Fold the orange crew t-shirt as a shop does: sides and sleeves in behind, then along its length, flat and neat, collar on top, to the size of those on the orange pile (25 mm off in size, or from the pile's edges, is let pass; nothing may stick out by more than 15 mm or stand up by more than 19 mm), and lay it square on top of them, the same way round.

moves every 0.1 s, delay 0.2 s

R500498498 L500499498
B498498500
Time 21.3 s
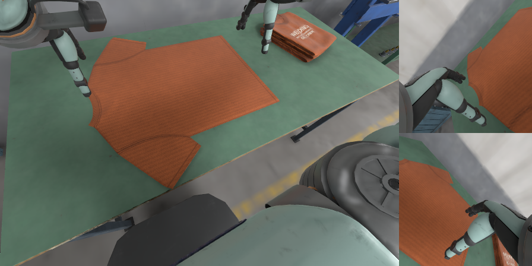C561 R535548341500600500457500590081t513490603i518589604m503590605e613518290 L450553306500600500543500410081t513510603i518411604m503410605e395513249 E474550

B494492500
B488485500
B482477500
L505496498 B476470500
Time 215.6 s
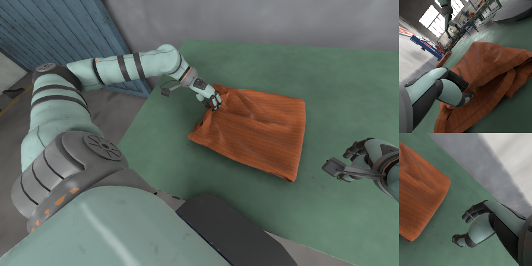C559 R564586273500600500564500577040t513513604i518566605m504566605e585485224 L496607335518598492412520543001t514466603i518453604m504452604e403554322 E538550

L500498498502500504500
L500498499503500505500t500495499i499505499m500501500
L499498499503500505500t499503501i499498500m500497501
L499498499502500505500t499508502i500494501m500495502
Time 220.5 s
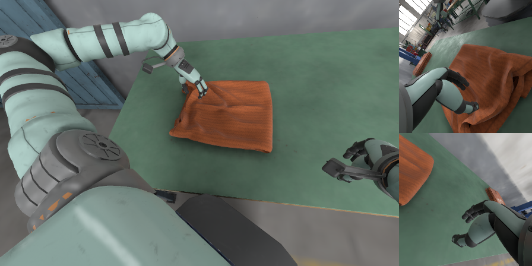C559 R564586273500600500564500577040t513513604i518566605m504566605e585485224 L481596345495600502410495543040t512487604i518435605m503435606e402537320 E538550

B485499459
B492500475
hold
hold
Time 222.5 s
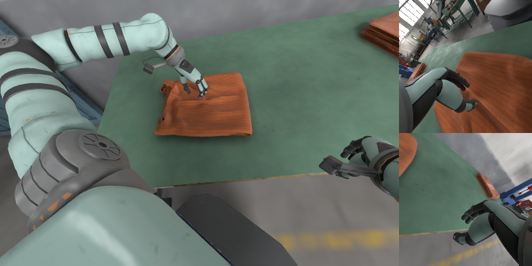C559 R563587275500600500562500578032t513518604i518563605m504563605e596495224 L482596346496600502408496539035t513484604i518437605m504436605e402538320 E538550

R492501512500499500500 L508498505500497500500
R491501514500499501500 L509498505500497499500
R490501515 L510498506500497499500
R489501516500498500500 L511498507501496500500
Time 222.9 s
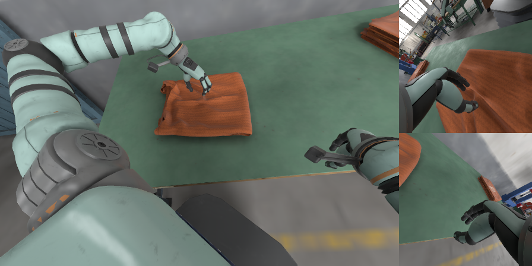C559 R560587280500600500561500579031t513518604i518561605m504562605e593496229 L485596348496600501407496536036t513485604i518437605m504436606e404541322 E538550

R488501517 L512498507501496500500
R487501518501499500500 L512498508500497499500
R486502519501499500500 L513498509500497499500
R486502519500498500500 L514499509500497499500
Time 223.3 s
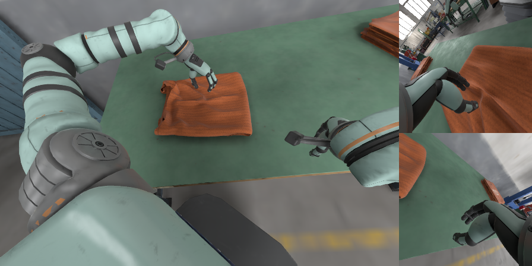C559 R554588289500600500559500580032t513517604i518562605m504562605e588497237 L491596352497600501405497531036t513485604i518437605m504436606e408545325 E538550

R486502519 L514499509500497499500
R487502519501499501500 L514498509501497500500
R487502518501499501500 L514498509501497500500
R486502518501498500500 L515498509500496499500
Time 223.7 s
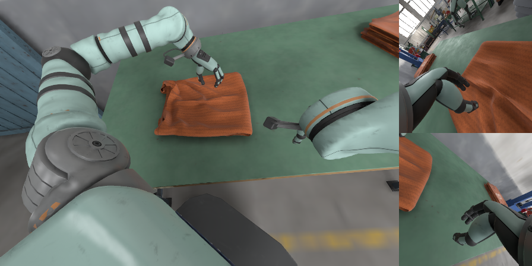C560 R548590298500600499558500582032t513517604i518562605m504562605e583500244 L497596357497600501404497526036t513485604i518437605m504436606e413550329 E538550

R486503517 L514498509500496499500
R487503516501499500500 L514498509500497499500
R488502514 L514498509501497500500
R488502513500498500500 L514498508501497500500
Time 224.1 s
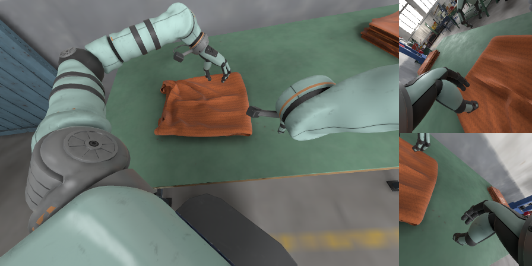C560 R542592306500600500556500583033t513517604i518562605m504562605e577504250 L503596361498600500402498521036t513485604i518437605m504436606e419553331 E538550

R489502511 L513498508500497499500
R490503509 L512498508500497499500
R490503507 L512498507501497499500
R490503506501501501500 L511498506501497499500
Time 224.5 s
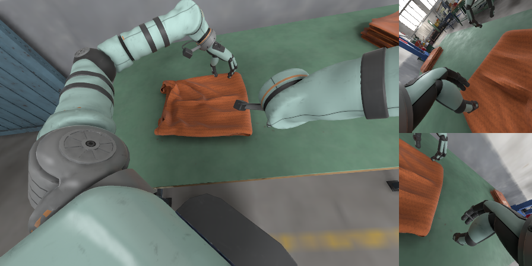C560 R537594311500600499555500584033t513517604i518562605m504562605e573507254 L509597365499600500401499517036t513485604i518437605m504436606e425555334 E538550

R490503505501503501500 L510498505500496500500
R490504505501504500500 L509498505500496500500
R490505505500503500500 L508499504500497499500
R489505505500503500500 L507498503500497499500
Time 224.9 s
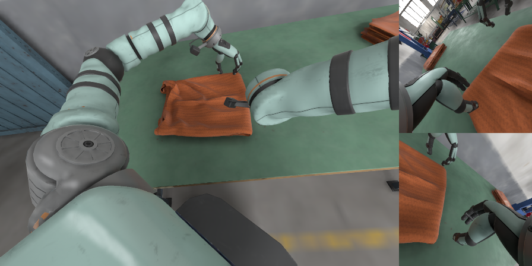C560 R532596315500600500558500581033t513517604i518562605m504562605e568509257 L514597369499600500401499511036t513485604i518437605m504436606e429556335 E538550

R490505504501503500500 L506498502501497500500
R491505503501503500500 L505499501
R492504503500504500500 L505499501500499500500
R493504503500504500500e494511506 L505500501
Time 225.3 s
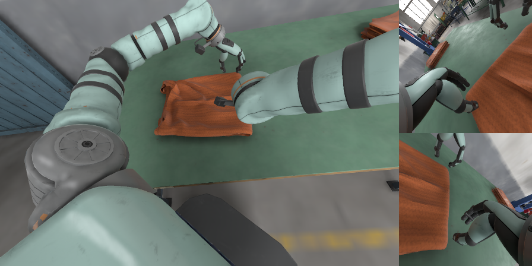C560 R528599317500600500562500578033t513517604i518562605m504562605e562512260 L517597370500600500400500508036t513485604i518437605m504436606e432556336 E538550

R495504501500503500500e498513506 L505501501500499500500
R496503500500503500500e500512504 L505502501
R498502500501504500500e498510504 L505502501501499500500
R499502499501505500500e498510504 L504502501
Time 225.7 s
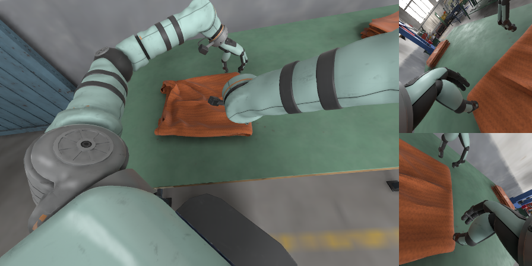C560 R526601318500600500566500575033t513517604i518562605m504562605e560516262 L518598371500600499400500507036t513485604i518437605m504436606e434557336 E538550

R498502498500506500500 L504503500500499500500
R499501499500506500500e500510503 L505503500500498500500
R499500499500506500500 L504502501
R499501498500506500500e499510503 L504503501
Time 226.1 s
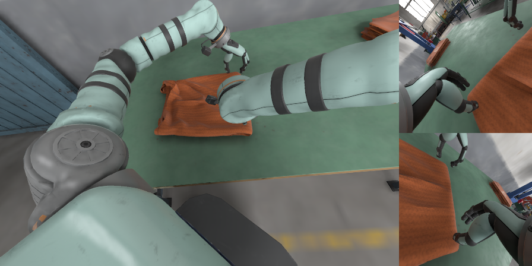C560 R525602319500600500572500569033t513517604i518562605m504562605e559519263 L520600372500600500400500505036t513485604i518437605m504436606e436558336 E538550

R500501498501506500500 L504503500500499500500
R500501498500506500500e500511503 L503503500
R499501499500506500500 L503503500501499500500
R500501499500506500500e500512503 L503503500
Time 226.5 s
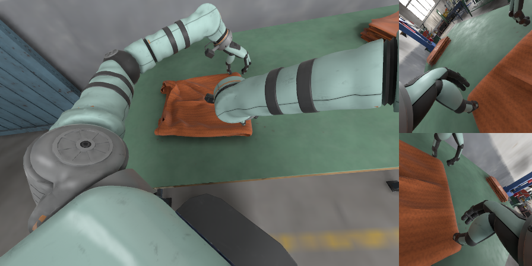C559 R525604318500600500579500561033t513517604i518562605m504562605e558522265 L522602373500600500400500503036t513485604i518437605m504436606e438560337 E538550

R500500498500505500500 L502502500500499500500
R500500498501505500500e500509502 L502502499
R499500499501506500500 L502501499500499500500
R500500499500506500500e497510503 L502501499
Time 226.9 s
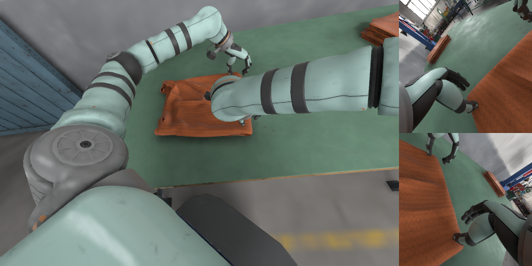C560 R525605318500600500583500555033t513517604i518562605m504562605e558525265 L523604374500600500400500502036t513485604i518437605m504436606e439561336 E538550

R500499499500504500500 L501500499500499500500
R500499498500502500500 L501500499500498500500
hold
hold
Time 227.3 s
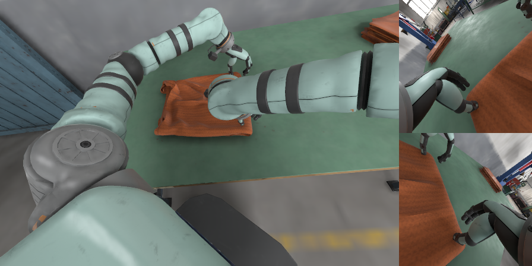C560 R524605318500600500587500550033t513517604i518562605m504562605e557527266 L524605374500600499400500500036t513485604i518437605m504436606e440561336 E538550

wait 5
R500499499 L500499499
R501502499 L500502499
R501505498 L500506498
R501506498 L501507498
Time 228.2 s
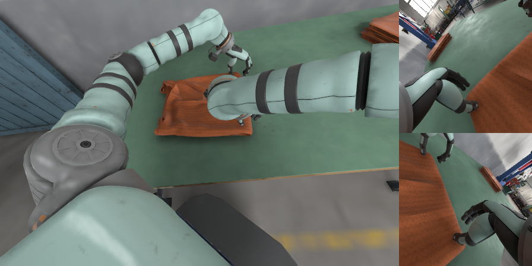C560 R525606319500600500587500550033t513517604i518562605m504562605e557528266 L524606374500600499400500500036t513485604i518437605m504436606e440562336 E538550

R501506499 L501507499
R501506499 L500507499501500500500
R501506499 L500507498
R501506499 L501507498
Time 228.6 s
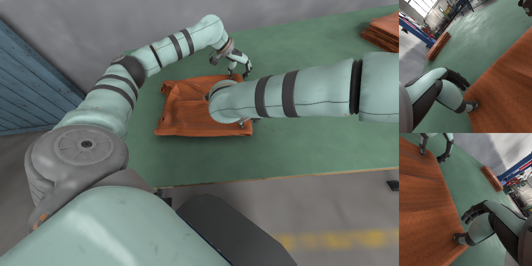C560 R525609318500600500587500550033t513517604i518562605m504562605e557530266 L524610374500600500400500500036t513485604i518437605m504436606e440564336 E538550

R501506498 L501507499
R502505498 L501507499
R502503499 L501507499
R501501500 L500504499
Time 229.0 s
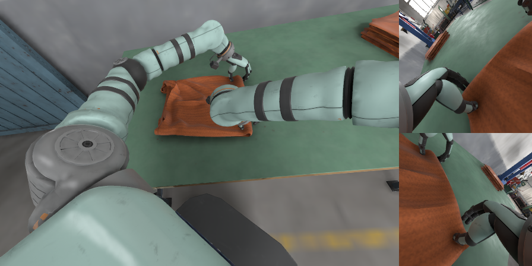C559 R525612319500600500587500550033t513516604i518562605m504562605e557532267 L525612374500600500400500500037t512486604i518437605m504436606e441565336 E538550

Rt499500500 L500503500t502498501
L500502500
Rt498501500 Lt503498501
L500502499t502498500
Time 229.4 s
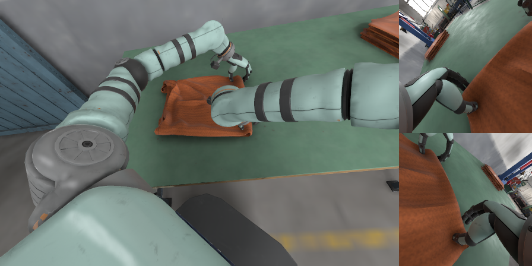C559 R526612319500600500587500550034t513516604i518562605m504562605e557533267 L525612375499600500400499500037t512486605i518437605m504436606e442565336 E538550

hold
R501501499 L500501499t502498500
hold
Lt503498500
hold
Rt499502501
Lt502498500
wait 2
Rt499502499 Lt502497500
Rt499504499i500499500m500499500 Lt501497500i500502500m500501500
